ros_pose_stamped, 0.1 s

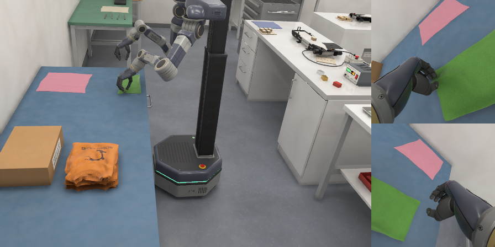R 462 -141 923, 0 0 -100, 100 -1 0, 27, tips 15 26 124, 21 68 125, 4 68 125, -13 68 122, -28 70 109. L 449 114 830, 0 0 -100, -100 1 0, 11, tips 15 -36 123, 21 -61 124, 4 -62 125, -12 -59 121, -28 -61 110. Base. Camera 432 1989 1727, -17 -84 -52, -99 15 7
right_pose: {position: {x: 0.4617, y: -0.1414, z: 0.9232}, orientation: {x: 0.711, y: 0.704, z: 0.000, w: 0.001}}
right_gripper: {position: 0.0268}
right_thumb: {thumb_x: 0.0146, thumb_y: 0.0261, thumb_z: 0.1243}
right_index: {index_x: 0.0209, index_y: 0.0677, index_z: 0.1252}
right_middle: {middle_x: 0.0038, middle_y: 0.0680, middle_z: 0.1252}
right_ring: {ring_x: -0.0128, ring_y: 0.0684, ring_z: 0.1219}
right_little: {little_x: -0.0279, little_y: 0.0704, little_z: 0.1092}
left_pose: {position: {x: 0.4494, y: 0.1136, z: 0.8298}, orientation: {x: -0.705, y: 0.710, z: 0.001, w: 0.001}}
left_gripper: {position: 0.0112}
left_thumb: {thumb_x: 0.0153, thumb_y: -0.0356, thumb_z: 0.1231}
left_index: {index_x: 0.0209, index_y: -0.0614, index_z: 0.1244}
left_middle: {middle_x: 0.0040, middle_y: -0.0622, middle_z: 0.1247}
left_ring: {ring_x: -0.0124, ring_y: -0.0592, ring_z: 0.1214}
left_little: {little_x: -0.0280, little_y: -0.0613, little_z: 0.1095}
base: {forward: 0.0000, left: 0.0000, turn_left: 0.000}

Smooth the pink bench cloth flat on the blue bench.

right_pose: {position: {x: 0.4784, y: -0.1422, z: 0.9237}, orientation: {x: 0.710, y: 0.704, z: 0.000, w: 0.001}}
right_gripper: {position: 0.0310}
right_thumb: {thumb_x: 0.0146, thumb_y: 0.0231, thumb_z: 0.1243}
right_index: {index_x: 0.0209, index_y: 0.0707, index_z: 0.1252}
right_middle: {middle_x: 0.0038, middle_y: 0.0700, middle_z: 0.1252}
right_ring: {ring_x: -0.0128, ring_y: 0.0714, ring_z: 0.1219}
right_little: {little_x: -0.0279, little_y: 0.0734, little_z: 0.1092}
left_pose: {position: {x: 0.4545, y: 0.1133, z: 0.8612}, orientation: {x: -0.704, y: 0.710, z: 0.002, w: 0.001}}
left_gripper: {position: 0.0195}
left_thumb: {thumb_x: 0.0153, thumb_y: -0.0286, thumb_z: 0.1241}
left_index: {index_x: 0.0209, index_y: -0.0654, index_z: 0.1254}
left_middle: {middle_x: 0.0040, middle_y: -0.0652, middle_z: 0.1257}
left_ring: {ring_x: -0.0124, ring_y: -0.0652, ring_z: 0.1214}
left_little: {little_x: -0.0280, little_y: -0.0673, little_z: 0.1095}
base: {forward: -0.0002, left: -0.0001, turn_left: 0.000}
